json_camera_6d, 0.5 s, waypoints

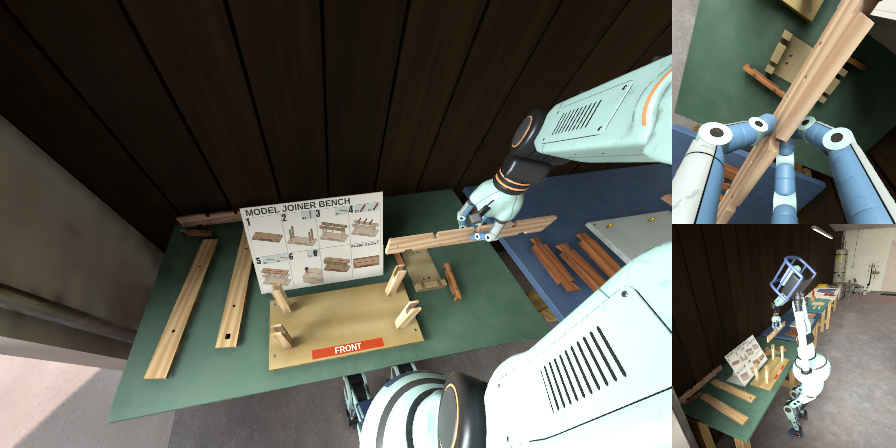R 335 16 554, 0 61 79, -16 -78 60, 3, tips 0 -15 146, 5 4 145, -5 4 146. Base. Head -10 52. Camera 710, 0 -62 -79
{"arm": {"position": [0.335, 0.016, 0.554], "rotation": [-0.987, 0.125, -0.100, -0.160, -0.781, 0.604], "gripper": 0.003, "thumb": [0.000, -0.015, 0.146], "index": [0.005, 0.004, 0.145], "middle": [-0.005, 0.004, 0.146]}, "base": [0.000, 0.000, 0.000], "head": [-0.173, 0.906]}

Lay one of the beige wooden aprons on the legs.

{"arm": {"position": [0.334, 0.015, 0.554], "rotation": [-0.987, 0.125, -0.099, -0.160, -0.781, 0.604], "gripper": 0.032, "thumb": [0.000, 0.012, 0.129], "index": [-0.025, -0.014, 0.116], "middle": [0.027, -0.016, 0.115]}, "base": [-0.004, 0.042, 0.000], "head": [-0.173, 0.906]}
